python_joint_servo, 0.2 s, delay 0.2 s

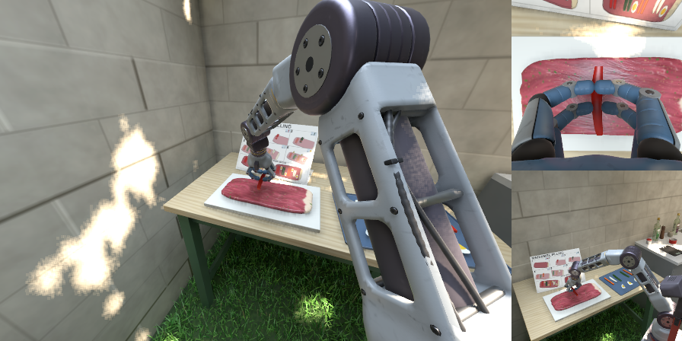R joints -16 32 88 -19 43 137, 983 129 93, 36 -14 -92, -33 -94 1, 0, tips 18 -10 128, 18 5 127, -18 14 131, -18 -13 131. Torso joints 309. Base. Camera 333 186 460, 89 -4 -46, -4 -100 0
arm.servo_j([-0.274, 0.557, 1.537, -0.338, 0.755, 2.396])
arm.gripper.move(0.000)
arm.move_thumb(0.018, -0.010, 0.128)
arm.move_index(0.018, 0.005, 0.127)
arm.move_middle(-0.018, 0.014, 0.131)
arm.move_ring(-0.018, -0.013, 0.131)
torso.move(0.309)
base.move(0.000, 0.000, 0.000)

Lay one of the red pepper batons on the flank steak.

arm.servo_j([-0.389, 0.675, 1.342, -0.351, 0.861, 2.508])
arm.move_middle(-0.018, 0.006, 0.126)
arm.move_ring(-0.018, -0.005, 0.127)
